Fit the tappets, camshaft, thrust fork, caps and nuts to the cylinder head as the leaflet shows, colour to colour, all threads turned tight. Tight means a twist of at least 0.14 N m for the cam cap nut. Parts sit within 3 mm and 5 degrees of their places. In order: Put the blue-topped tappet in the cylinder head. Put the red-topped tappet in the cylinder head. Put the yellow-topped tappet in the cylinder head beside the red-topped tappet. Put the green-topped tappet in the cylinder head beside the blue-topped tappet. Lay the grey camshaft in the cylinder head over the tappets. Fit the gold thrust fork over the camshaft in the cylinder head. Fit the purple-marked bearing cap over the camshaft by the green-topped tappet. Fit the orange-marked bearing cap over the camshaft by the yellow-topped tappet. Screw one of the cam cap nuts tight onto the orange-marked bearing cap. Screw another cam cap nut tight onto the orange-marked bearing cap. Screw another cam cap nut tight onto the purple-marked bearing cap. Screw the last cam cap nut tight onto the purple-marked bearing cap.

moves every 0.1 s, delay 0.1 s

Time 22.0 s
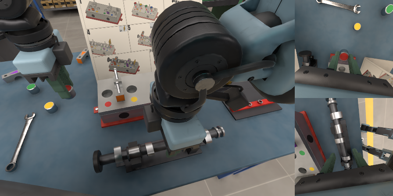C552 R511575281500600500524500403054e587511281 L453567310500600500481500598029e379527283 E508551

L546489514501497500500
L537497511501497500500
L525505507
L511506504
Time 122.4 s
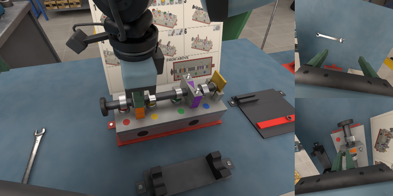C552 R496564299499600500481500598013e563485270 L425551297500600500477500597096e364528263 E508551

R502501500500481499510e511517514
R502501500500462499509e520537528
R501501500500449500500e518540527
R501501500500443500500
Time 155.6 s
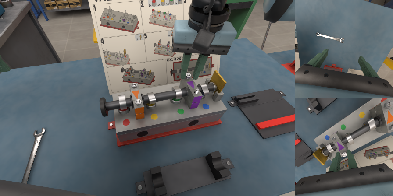C552 R529564320500600500400500498022e593510278 L425551297500600500477500597096e364528263 E508551

R499500500500440500500
R500500500500443500500e500505502
R500500500500446500500
R500500500500445500500e501506502
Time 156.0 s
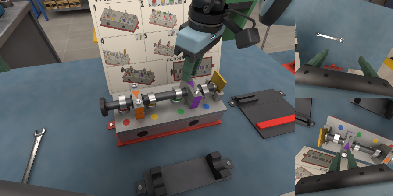C552 R529564320500600500430500428022e594513279 L425551297500600500477500597096e364528263 E508551

R500500500500442500500
R500500501501441500500
R499501500500440500500e501508502
R500500500500440500500
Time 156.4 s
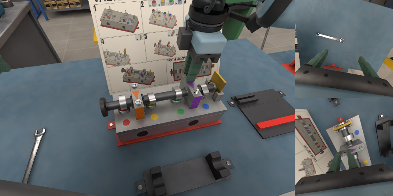C552 R529564320500600500517500401022e594517281 L425551297500600500477500597096e364528263 E508551

R499499500500440500500
R500500500500440500500
R500500500500440499500e501506501
R500500500500440499500
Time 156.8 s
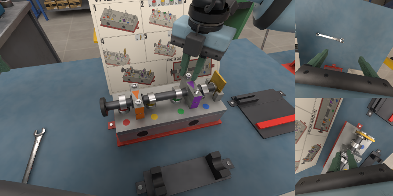C552 R529564320500600500588500452022e594521282 L425551297500600500477500597096e364528263 E508551

R500500500500440500500
R500501500500457500500
R500500500500481500500
hold
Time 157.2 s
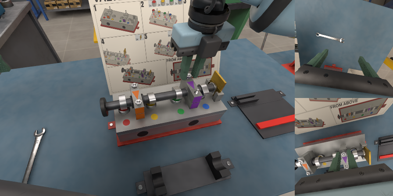C552 R529564320500600500596500529022e594524282 L425551297500600500477500597096e364528263 E508551

R500500500
R500500500500501500479
R500500500500503500500
R500500500500507500500
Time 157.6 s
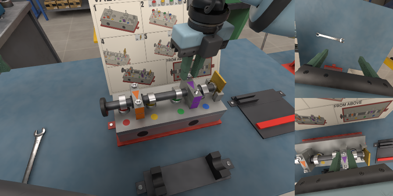C552 R528564320500600500595500532014e594524283 L425551297500600500477500597096e364528263 E508551

R501500500500524500500e501494498
R501500500500543500500
R501500500500555500500
R501500500500558500500
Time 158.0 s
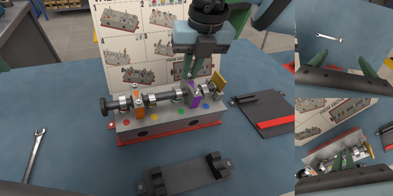C552 R528564320500600500599500488013e594522282 L425551297500600500477500597096e364528263 E508551

R501500500500558500500e499491498
R501501500500558500500
R501501500500558500500
R501501500500558500500e499489497
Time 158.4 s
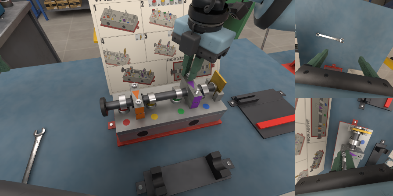C552 R528564320500600500555500416013e594519281 L425551297500600500477500597096e364528263 E508551

R501501500500558500500
R501501500500558500500
R501501500499558500500
R501501500500558500500e499489496
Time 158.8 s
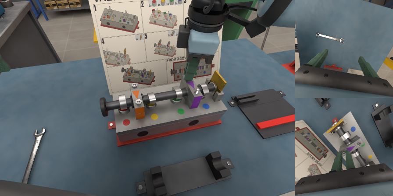C552 R528564320500600500473500404013e594515280 L425551297500600500477500597096e364528263 E508551

R501501500500558500500
R502501500500558500500
R502501500500558500500
R502501500500558500500e497487496
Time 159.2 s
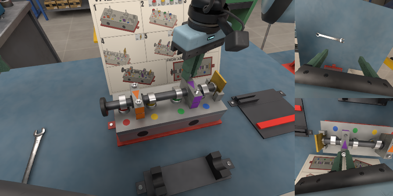C552 R528564320500600500409500458013e593511279 L425551297500600500477500597096e364528263 E508551

R501501500499558500500
R501501500499558500500
R502501500500558500500
R502501499500558499500e495485494
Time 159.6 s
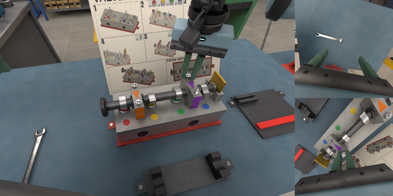C552 R528564320499600500409500542013e592506277 L425551297500600500477500597096e364528263 E508551

R502501500500559499500
R502501500500559500500
R502501500500558500500
R502501500499557499500e491484493
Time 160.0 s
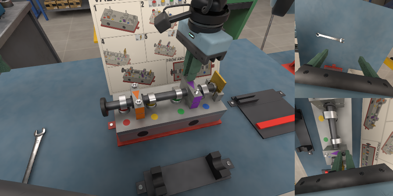C552 R528564320499600500473499596013e590500275 L425551297500600500477500597096e364528263 E508551

R502501500499541499500
R502501500500518499500
hold
hold
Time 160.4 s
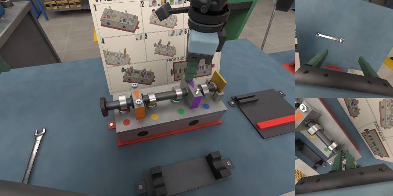C552 R528564320500600500520500598013e588496273 L425551297500600500477500597096e364528263 E508551

R502501500500482500510
R502501500500463500509
R501501500500450499500
R499500500500443499500
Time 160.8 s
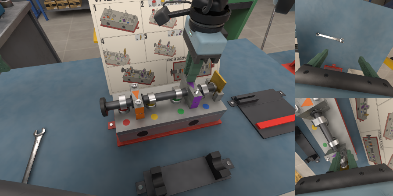C552 R529564320500600500486500599022e589498273 L425551297500600500477500597096e364528263 E508551

R499500500500440500500
R500500500500440500500e505512505
R500500500500440500500
R500500500500439500500
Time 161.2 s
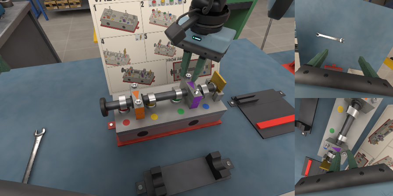C552 R529564320500600500414500552022e591504276 L425551297500600500477500597096e364528263 E508551

R500500500500440500500
R500500500500440500500e503510503
R500500500500440500500
R499500500500440500500
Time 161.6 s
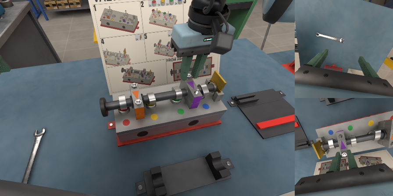C552 R529564320500600500406500465022e593509278 L425551297500600500477500597096e364528262 E508551

R500500500500440500500
R500500500500440500500e502510503
R500500500500440500500
R500500500500440500500
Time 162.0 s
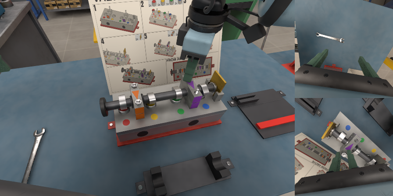C552 R529564320500600500458500409022e594514280 L425551297500600500477500597096e364528262 E508551

R500500500500440500500e501507502
R500500500500440500500
R499500500500439500500
R500501500500439500500
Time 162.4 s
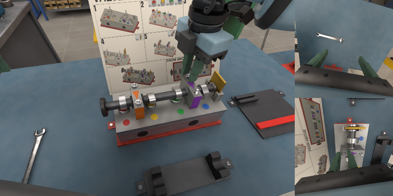C552 R529564320500600500554500416022e594518281 L425551297500600500477500597096e364528263 E508551

R500500500500440500500e501506501
R500500500500440500500
R499499500501440500500
R500500500500444500500
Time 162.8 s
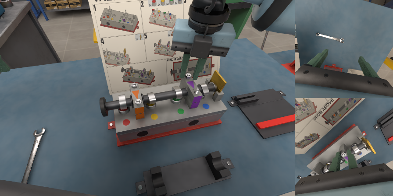C552 R529564320500600500599500490022e594521282 L425551297500600500477500597096e364528263 E508551

R500500500500465499500
R500500500500487499500
hold
hold
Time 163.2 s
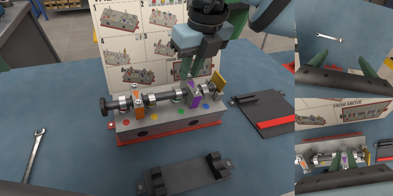C552 R529564320500600500595500532022e594524283 L425551297500600500477500597096e364528263 E508551

R500500500500518501479e500495499
R500500500500537501500
R501500500500550500500
R501500500500556500500
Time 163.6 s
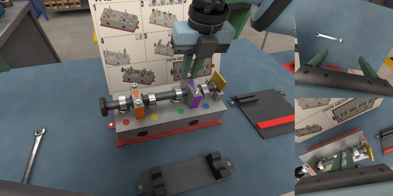C552 R528564320500600500600500506014e594522282 L425551297500600500477500597096e364528263 E508551

R501501500500559500500e501491497
R501501500500560500500
R501501500500560500500
R501501500500560500500
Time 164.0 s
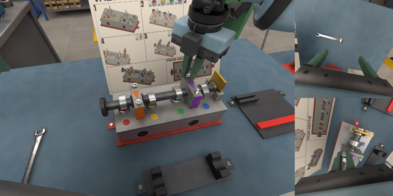C552 R528564320500600500562500421014e594519281 L425551297500600500477500597096e364528263 E508551

R501501500500561500500e500491497
R501501500499561500500
R501501500499560500500e499488496
R501501500500560500500
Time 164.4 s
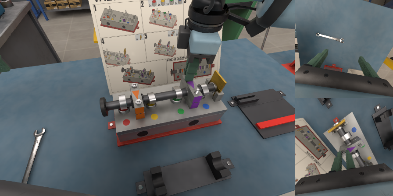C552 R528564320500600500477500403013e594516280 L425551297500600500477500597096e364528263 E508551

R501501500500560500500
R501501500500560500500
R501501500500560500500e497487496
R501501501500560500500
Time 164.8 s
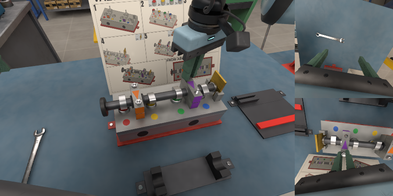C552 R528564320500600500410500457013e593511279 L425551297500600500477500597096e364528263 E508551

R501501501500560499500
R501501501500561499500
R502501501500561500500
R502501500500560500500e495485494
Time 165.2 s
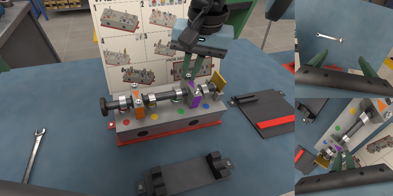C552 R528564320500600500410500543013e592506277 L425551297500600500477500597096e364528263 E508551

R502501500500560499500
R502501500500560499500
R502501500499560500500
R502501500499556500500
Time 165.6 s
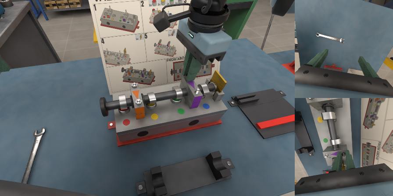C552 R528564320499600500477499597013e590500275 L425551297500600500477500597096e364528263 E508551

R503501500500536499500
hold
R503501500500502499500
hold
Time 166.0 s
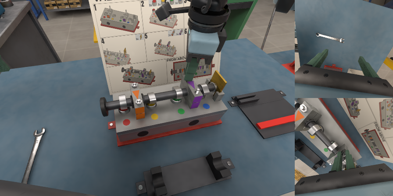C552 R528564320499600500520500598013e589497273 L425551297500600500477500597096e364528263 E508551

R502501500500497499510
R502501500500482499509
R501500500500464499500e503506503
R500500500500451500500
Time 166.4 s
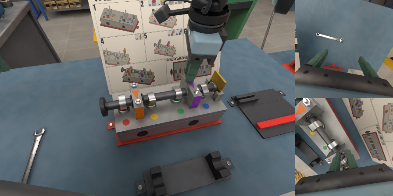C552 R529564320500600500502500600022e589498274 L425551297500600500477500597096e364528263 E508551

R499500500500443500500
R500501500500440499500
R500500500500440499500e504512505
R500500500500440500500
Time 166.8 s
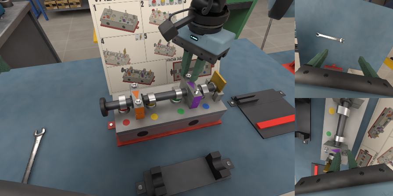C552 R529564320500600500435500576022e591503276 L425551297500600500477500597096e364528263 E508551

R499500500500440500500
R500500500500440500500e503511504
R500500500500440500500
R500500500500440500500
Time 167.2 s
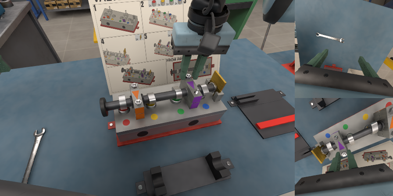C552 R529564320500600500401500487022e593508278 L425551297500600500477500597096e364528262 E508551

R500500500500440500500
R500500500500440500500e501509503
R500500500500440500500
R499500500500440500500
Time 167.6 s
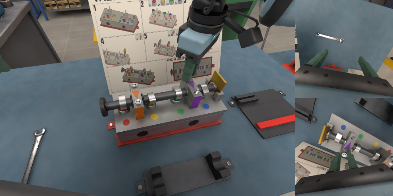C552 R529564320500600500439500421022e594513279 L425551297500600500477500597096e364528262 E508551

R500500500500440500500
R500500500500440500500e501507502
R500500500500440499500
R499500500500439500500
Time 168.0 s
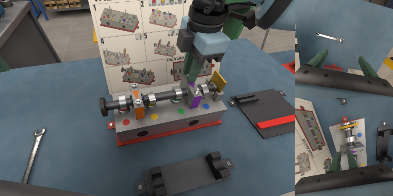C552 R529564320500600500534500406022e594517281 L425551297500600500477500597096e364528263 E508551

R500501500500439500500
R501500500500440500500e501505501
R500500500500440500500
R499499500501440500500
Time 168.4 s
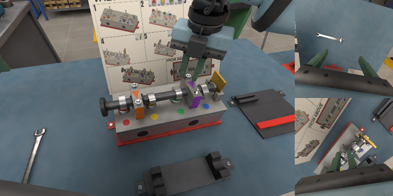C552 R529565320500600500595500468022e594521282 L425551297500600500477500597096e364528263 E508551

R500500500500444500500
R500500500500465500500
R500500500500487500500
hold
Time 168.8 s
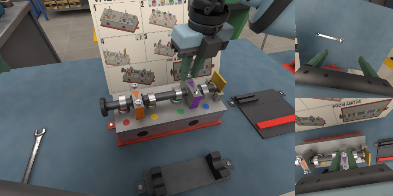C552 R529564320500600500595500530022e594524283 L425551297500600500477500597096e364528262 E508551

hold
R500501500500518500479
R500501500500537500500e501494498
R500500500500550500500
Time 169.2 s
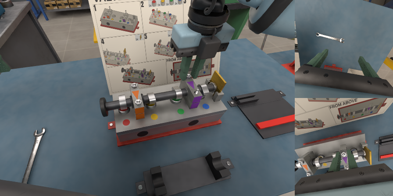C552 R528565320499600500599501515015e594524283 L425551297500600500477500597096e364528262 E508551

R501499500500557500500
R501500500500560500500e500492498
R501500500500560500500
R501500500500560500500
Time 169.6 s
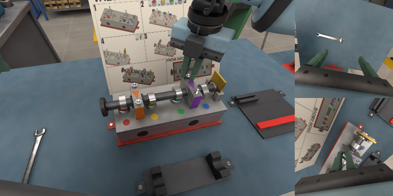C552 R528565320500600500577500437013e594521282 L425551297500600500477500597096e364528263 E508551

R501500500500560500500e499489497
R501500500500560500500
R501500500500560500500
R501500500500560500500
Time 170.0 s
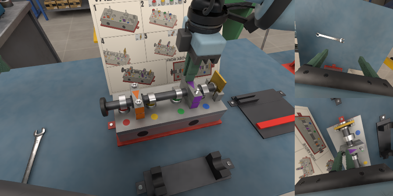C552 R528565320500600500499500400013e594517281 L425551297500600500477500597096e364528263 E508551

R501500500500561500500e499488496
R501500500500561500500
R501500500500560500500
R501500500500560500500
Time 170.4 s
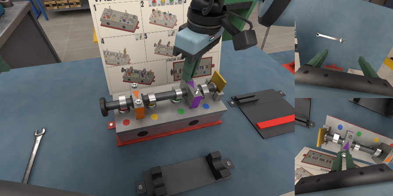C552 R528565320500600500421500438013e593513279 L425551297500600500477500597096e364528263 E508551

R501500500500560500500e498487495
R501500500500560500500
R501500500500560500500
R501500500500560500500
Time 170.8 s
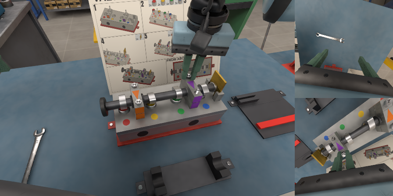C552 R528564320500600500402500522013e592508278 L425551297500600500477500597096e364528263 E508551

R501500500500560500500e495484494
R501500500500561500500
R501500500500561500500
R501500500500560500500
